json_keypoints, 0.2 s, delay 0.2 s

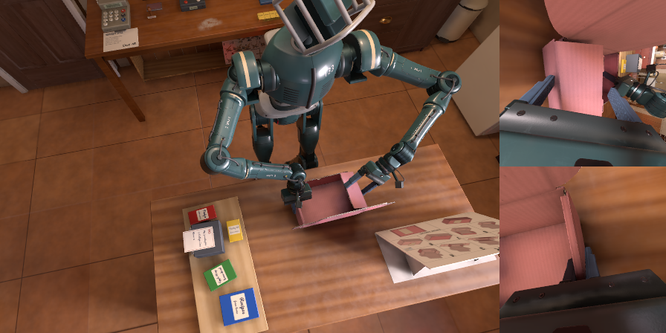R 472 -99 885, 44 2 -90, 3 -100 0, 10. L 460 129 972, 27 -70 -66, -24 -71 66, 100. Base. Camera 699 -326 1984, -39 7 -92, 22 98 -2
{"right": {"points": [419.1, -101.5, 993.0, 471.1, -84.4, 885.1, 472.0, -114.5, 885.0]}, "left": {"points": [427.4, 213.2, 1051.3, 445.9, 86.1, 1012.0, 474.2, 171.9, 932.4]}, "base": [0.0, 0.0, 0.000]}

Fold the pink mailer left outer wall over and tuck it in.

{"right": {"points": [419.1, -101.3, 982.5, 472.6, -84.9, 875.4, 473.5, -114.2, 875.3]}, "left": {"points": [429.2, 205.6, 1051.7, 447.4, 78.5, 1012.9, 475.7, 163.7, 933.0]}, "base": [0.0, -0.1, 0.000]}
